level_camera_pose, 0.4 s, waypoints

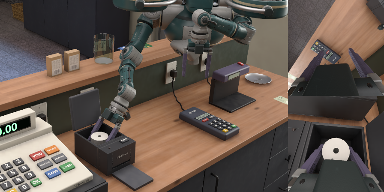R -133 926 1519, -46 77 -45, -70 0 72, 76. L 241 680 1682, 0 100 0, -100 0 1, 80. Camera 990, 2 42 91, 100 -5 0
R467732630454577455430500572076 L560670670500600500400500501080

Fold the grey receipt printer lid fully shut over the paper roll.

R469716632454577456431500572061 L560670671
